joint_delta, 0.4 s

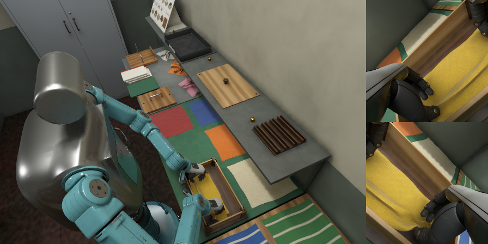R joints 37 50 -79 104 17 -56 73, 388 -236 45, -14 0 -99, 99 0 -14, 23, tips 15 28 124, 21 66 125, 4 66 125. L joints 39 1 -81 77 8 -76 79, 390 -56 46, -14 0 -99, -99 1 14, 23, tips 15 -27 125, 21 -66 126, 4 -66 125. Torso joints 428. Base. Camera 248 -571 1064, 16 66 -73, 93 -36 -12

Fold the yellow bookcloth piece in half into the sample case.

R499534516574481466515499t500500500i500500500m500500500 L506518503581480440507499t500500500i500499500m500500501 B500500500
